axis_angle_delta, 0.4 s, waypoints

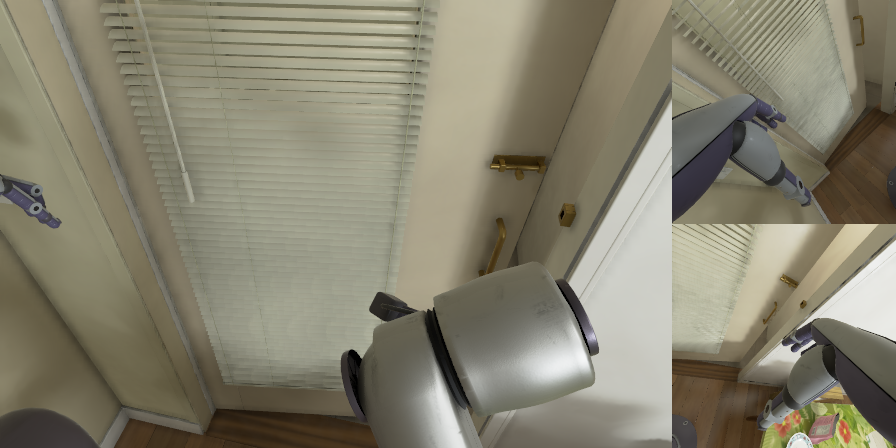R 335 -205 1332, 0 0 -100, 99 -14 0, 106, tips 16 -12 136, 28 115 137, 5 116 138, -18 116 134. L 235 413 1332, 0 0 -100, -100 0 0, 106, tips 17 12 136, 28 -115 137, 6 -116 138, -18 -116 134. Camera 39 -173 1776, 66 31 -68, 43 -90 1

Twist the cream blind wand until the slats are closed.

right position: 5.3 -0.9 -3.7; rotation: 0.96 -0.26 -0.10 11.8; gripper: 7.9; thumb: 0.0 1.8 0.1; index: -0.2 -1.6 0.1; middle: 0.0 -1.8 0.0; ring: 0.2 -1.7 0.0
left position: 2.6 0.3 -1.4; rotation: -0.61 -0.63 0.48 11.7; gripper: 7.8; thumb: 0.0 -1.8 0.1; index: -0.2 1.7 0.1; middle: 0.0 1.8 0.0; ring: 0.2 1.8 0.0
